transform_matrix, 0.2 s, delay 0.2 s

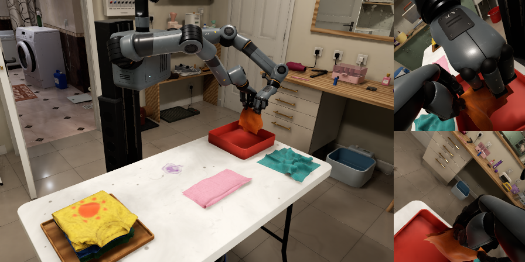R 513 256 180, 9 -4 -99, 36 93 -1, 0, tips 17 45 121, 25 59 124, 6 56 124, -14 42 57. L 587 231 183, -4 1 -100, 36 93 -1, 0, tips 18 -44 120, 25 -60 124, 6 -59 123, -14 -43 56. Base. Camera 886 -1198 735, -37 82 -43, 90 43 4
right matrix: -0.928 0.363 0.090 0.513 0.360 0.932 -0.043 0.256 -0.100 -0.007 -0.995 0.180; gripper: 0.000; thumb: 0.017 0.045 0.121; index: 0.025 0.059 0.124; middle: 0.006 0.056 0.124; ring: -0.014 0.042 0.057
left matrix: -0.933 0.359 -0.038 0.587 0.359 0.933 0.008 0.231 0.039 -0.007 -0.999 0.183; gripper: 0.000; thumb: 0.018 -0.044 0.120; index: 0.025 -0.060 0.124; middle: 0.006 -0.059 0.123; ring: -0.014 -0.043 0.056
base: 0.000 0.000 0.000

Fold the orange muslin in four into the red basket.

right matrix: -0.928 0.362 0.092 0.512 0.360 0.932 -0.041 0.258 -0.100 -0.005 -0.995 0.156; thumb: 0.019 0.057 0.116; index: 0.024 0.049 0.121; middle: 0.006 0.050 0.120; ring: -0.013 0.042 0.057
left matrix: -0.933 0.359 -0.035 0.587 0.359 0.933 0.011 0.232 0.036 -0.002 -0.999 0.159; thumb: 0.019 -0.054 0.116; index: 0.024 -0.052 0.121; middle: 0.006 -0.053 0.120; ring: -0.013 -0.043 0.056
